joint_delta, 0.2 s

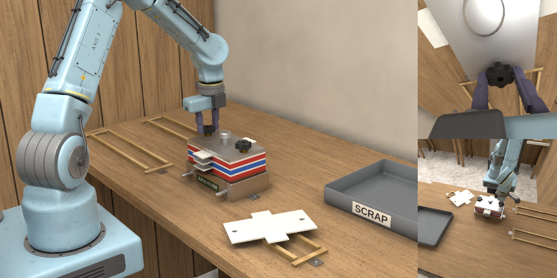R joints -33 33 -24 106 4 52 78, 537 133 138, 1 0 -100, -100 5 -1, 35. Torso joints 522. Base. Camera -273 -1059 634, 52 78 -35, 82 -57 -5

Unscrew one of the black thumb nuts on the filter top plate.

R545488581501440487287466 B500500500
